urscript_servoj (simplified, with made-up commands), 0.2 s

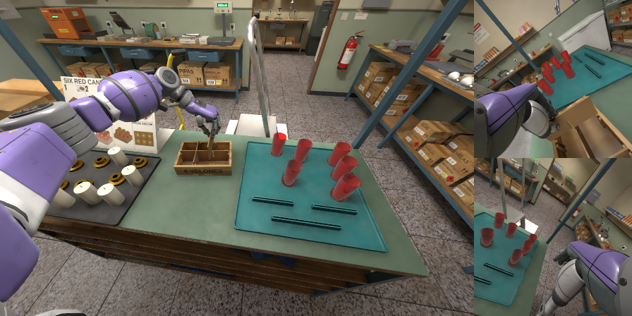R joints 122 91 -78 127 -97 80 -144, 400 -347 307, 0 0 -100, 100 0 0, 96, tips 15 -12 123, 21 106 124, 4 106 125, -13 107 122. L joints 92 52 -71 64 117 -70 -67, 570 278 136, 3 -9 -100, -34 94 -9, 0, tips 15 -40 124, 24 -52 126, 6 -53 125, -10 -42 56. Torso joints 478. Base. Camera 139 26 509, 66 23 -72, 32 -95 0
right: servoj([2.1334, 1.5943, -1.3533, 2.2119, -1.6900, 1.3947, -2.5151])
right: rq_move(0)
right: set_thumb([0.015, -0.012, 0.123])
right: set_index([0.021, 0.106, 0.124])
right: set_middle([0.004, 0.106, 0.125])
right: set_ring([-0.013, 0.107, 0.122])
left: servoj([1.6103, 0.9029, -1.2437, 1.1104, 2.0359, -1.2225, -1.1729])
left: rq_move(255)
left: set_thumb([0.015, -0.040, 0.124])
left: set_index([0.024, -0.052, 0.126])
left: set_middle([0.006, -0.053, 0.125])
left: set_ring([-0.010, -0.042, 0.056])
set_torso([0.478])
set_base([0.000, 0.000, 0.0000])

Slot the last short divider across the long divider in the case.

left: servoj([1.5910, 0.9160, -1.2369, 1.1333, 2.0379, -1.1844, -1.1489])
left: set_thumb([0.017, -0.059, 0.116])
left: set_index([0.021, -0.041, 0.121])
left: set_middle([0.005, -0.044, 0.120])
left: set_ring([-0.010, -0.041, 0.056])
set_base([0.000, 0.000, -0.0002])
